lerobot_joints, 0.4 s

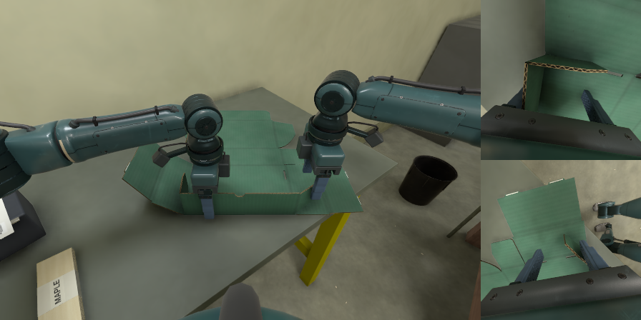R joints 89 39 -91 99 89 -89 -30, 466 -160 50, 0 0 -100, -100 0 0, 71. L joints 80 25 -86 96 82 -91 -19, 448 67 15, -2 0 -100, 100 0 -2, 84. Torso joints 354. Base. Head 0 42. Camera 109 0 430, 75 0 -66, 0 -100 0
{"right_j1.pos": 89.2, "right_j2.pos": 39.0, "right_j3.pos": -91.4, "right_j4.pos": 99.0, "right_j5.pos": 89.4, "right_j6.pos": -88.5, "right_j7.pos": -30.1, "right_grip.pos": 64, "left_j1.pos": 80.1, "left_j2.pos": 25.1, "left_j3.pos": -86.0, "left_j4.pos": 95.7, "left_j5.pos": 82.2, "left_j6.pos": -91.3, "left_j7.pos": -19.5, "left_grip.pos": 76, "t1.pos": 354.3, "forward.pos": 0.0, "left.pos": 0.0, "turn_left.pos": 0.0, "pan.pos": 0.1, "tilt.pos": 41.9}

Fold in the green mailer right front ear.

{"right_j1.pos": 88.7, "right_j2.pos": 28.7, "right_j3.pos": -90.7, "right_j4.pos": 89.5, "right_j5.pos": 89.1, "right_j6.pos": -88.9, "right_j7.pos": -29.2, "right_grip.pos": 64, "left_j1.pos": 78.6, "left_j2.pos": 24.1, "left_j3.pos": -86.8, "left_j4.pos": 92.2, "left_j5.pos": 83.6, "left_j6.pos": -90.9, "left_j7.pos": -22.1, "left_grip.pos": 78, "t1.pos": 353.0, "forward.pos": 0.0, "left.pos": 0.0, "turn_left.pos": 0.0, "pan.pos": 0.1, "tilt.pos": 41.9}
